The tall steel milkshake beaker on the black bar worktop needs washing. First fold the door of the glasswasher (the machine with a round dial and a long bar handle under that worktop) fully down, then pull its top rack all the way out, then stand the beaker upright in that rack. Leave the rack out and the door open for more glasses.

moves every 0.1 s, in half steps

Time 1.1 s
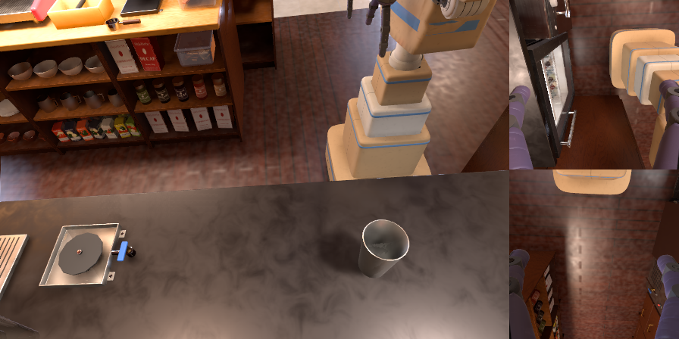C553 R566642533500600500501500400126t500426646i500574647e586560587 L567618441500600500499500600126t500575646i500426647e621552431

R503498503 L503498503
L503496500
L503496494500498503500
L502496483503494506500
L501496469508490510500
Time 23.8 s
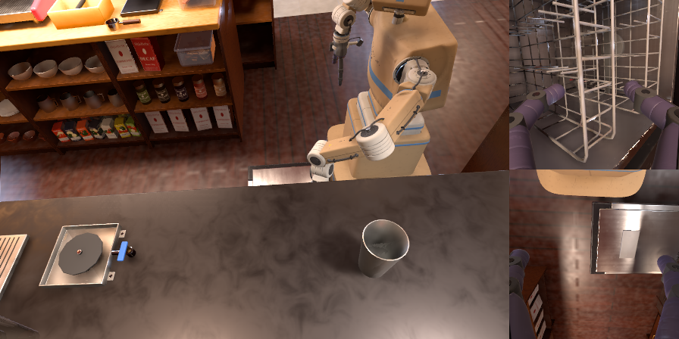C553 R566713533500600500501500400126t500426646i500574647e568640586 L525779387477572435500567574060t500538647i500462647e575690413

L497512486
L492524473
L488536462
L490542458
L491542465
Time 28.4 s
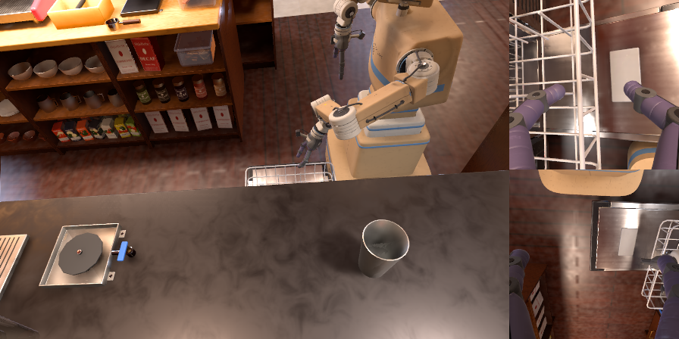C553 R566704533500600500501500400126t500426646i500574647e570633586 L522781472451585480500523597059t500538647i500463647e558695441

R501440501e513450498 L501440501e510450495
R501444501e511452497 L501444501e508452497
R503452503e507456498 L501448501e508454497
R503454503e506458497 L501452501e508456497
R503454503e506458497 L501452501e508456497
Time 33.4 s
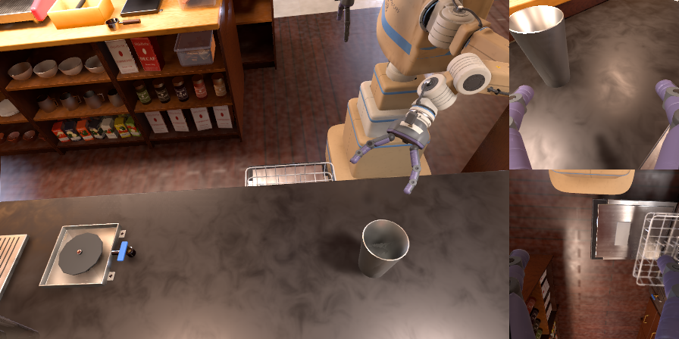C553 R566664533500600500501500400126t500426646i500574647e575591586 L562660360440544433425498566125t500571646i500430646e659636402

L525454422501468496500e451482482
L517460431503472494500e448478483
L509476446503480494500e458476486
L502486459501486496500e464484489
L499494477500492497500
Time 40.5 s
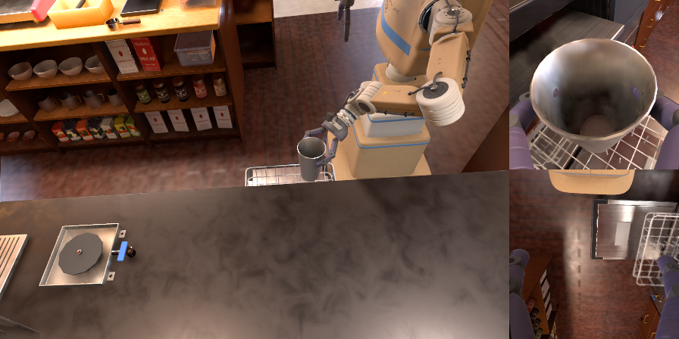C553 R566664533500600500501500400126t500426646i500574647e575591586 L526707417427547450443500582074t500546646i500455647e601642401

L516552506500492500500e450506525
L522576506500488500500e446526532
L527594506500486500500e449548541
L531602504501484499500e456562539
L533602503500486500500e467568543
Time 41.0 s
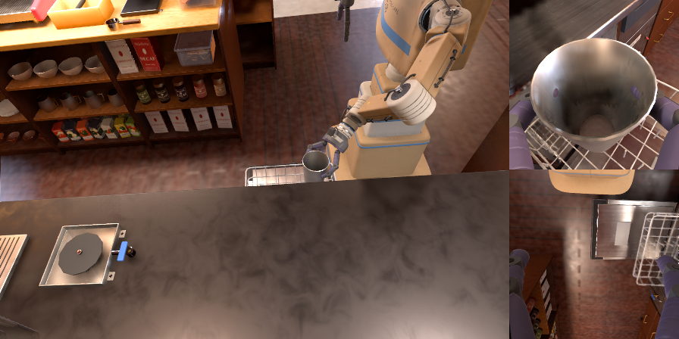C553 R566664533500600500501500400126t500426646i500574647e575591586 L531728417433547443435499576074t500546646i500455647e588650410

L536604503499488499500e475572545
L533604503500490500500
L529604504501490499500
L524598503501492499500
L521594503
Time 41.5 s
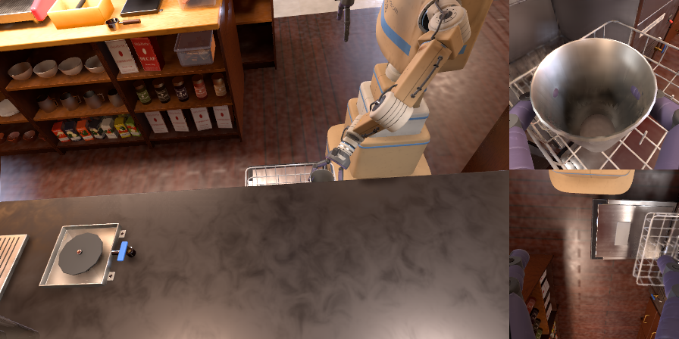C553 R566664533500600500501500400126t500426646i500574647e575591586 L538756417439547436428500569074t500546646i500455647e584670423

L514580502501498499500
L509566502
L504552501e514544532
L503536503500500500500
L503522503
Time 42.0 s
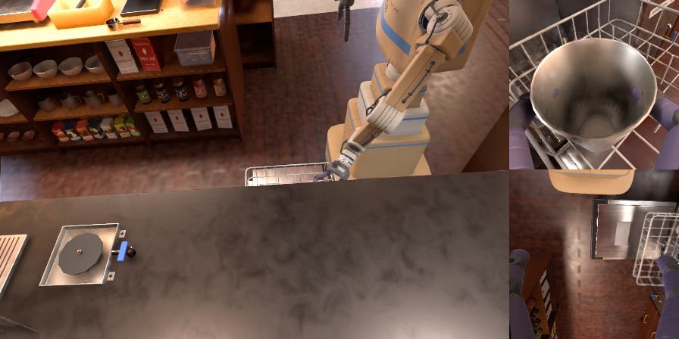C553 R566664533500600500501500400126t500426646i500574647e575591586 L540773417440547435427500568074t500546646i500455647e586682433

hold
L501498501
hold
hold
L501498501t500485499i500526496
Lt500497500i500505500
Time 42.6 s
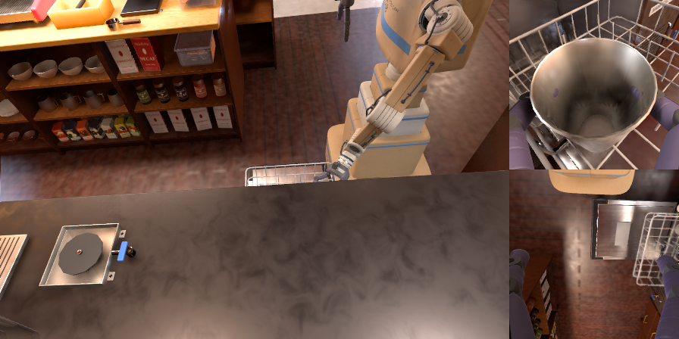C553 R566664533500600500501500400126t500426646i500574647e575591586 L540774417440547435427500568074t500546646i500455647e586683434

Lt500502500i500498500
Lt500503500i500497500
Lt500507500i500493500
Lt500520500i500479500
hold
Li500487500
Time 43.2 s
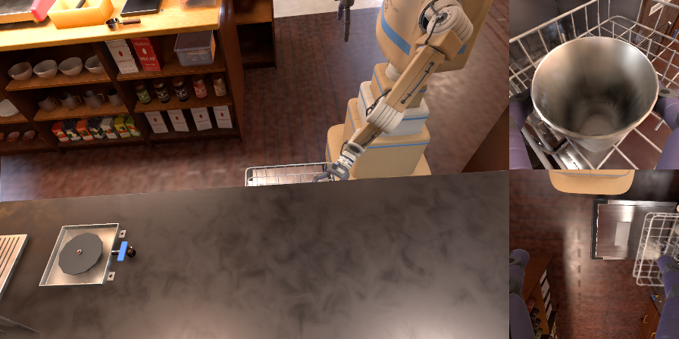C553 R566664533500600500501500400126t500426646i500574647e575591586 L540775418440547436427500568104t500561646i500441647e586683434

hold
hold
Lt500499501
hold
L503490503t500499500
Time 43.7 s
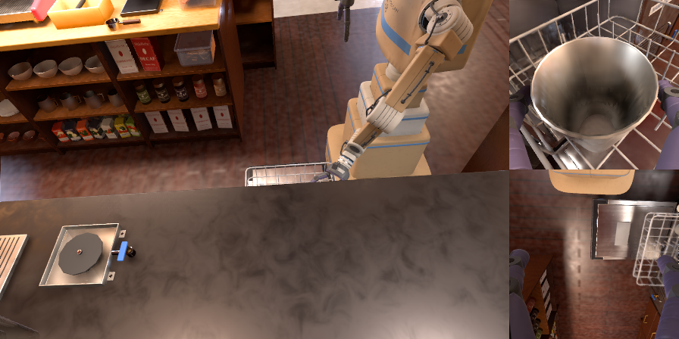C553 R566664533500600500501500400126t500426646i500574647e575591586 L540775418440547436427500568119t500568646i500433647e586683434

L506474505
L510454509
L515436516
L522426523
L528418531
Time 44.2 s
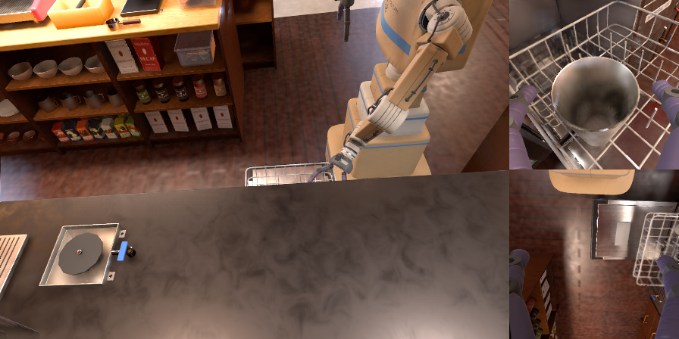C553 R566664533500600500501500400126t500426646i500574647e575591586 L543763421440548436427500568118t500567646i500433647e585676427

L533420535
L534428537
L533438535
L531452531
L525464523
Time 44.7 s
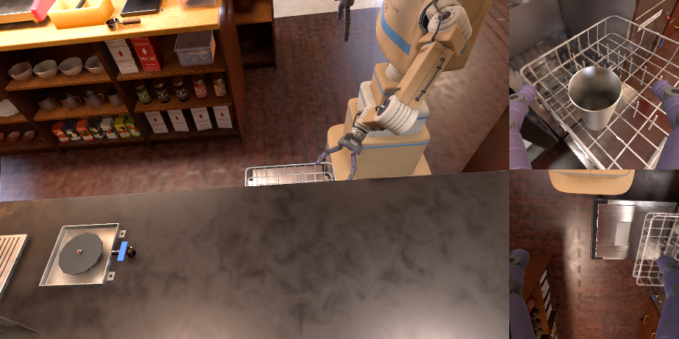C553 R566664533500600500501500400126t500426646i500574647e575591586 L551747430440548436427500568118t500567646i500433647e588671420

L513480512
hold
hold
hold
hold
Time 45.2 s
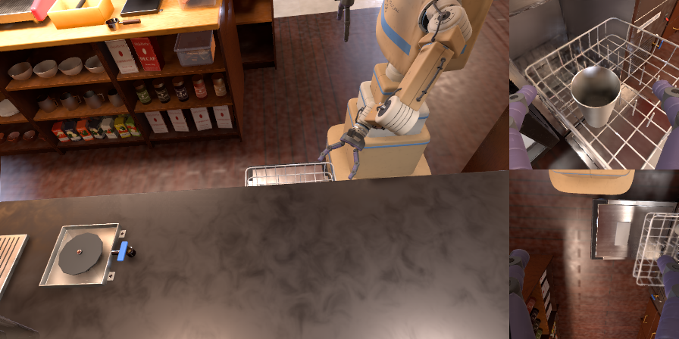C553 R566664533500600500501500400126t500426646i500574647e575591586 L553744431440547436427500568118t500567646i500433647e588671420

hold
hold
hold
hold
hold
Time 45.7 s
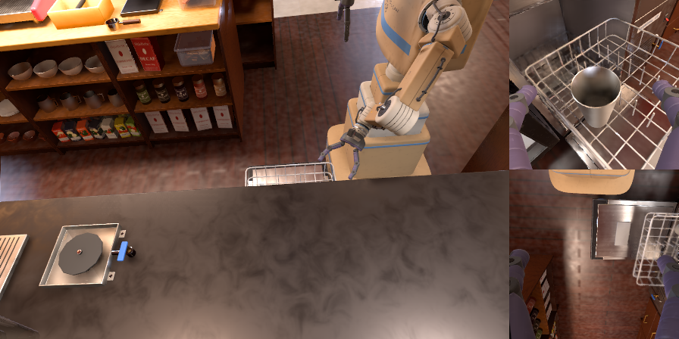C553 R566664533500600500501500400126t500426646i500574647e575591586 L553745431440547436427500568118t500567646i500433647e588671420

done
